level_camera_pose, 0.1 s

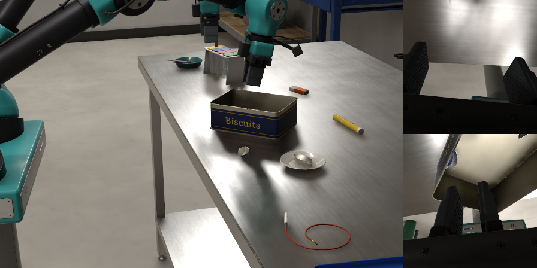R 118 478 1670, -21 98 -5, 20 -1 -98, 22. L 13 418 1945, 0 100 0, 10 0 -99, 94. Camera 589, -1 35 94, 100 2 0
R530619668479598495520499402022 L503604736500600500510500401094

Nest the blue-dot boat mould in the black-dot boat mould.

R528622673478597491534499406022
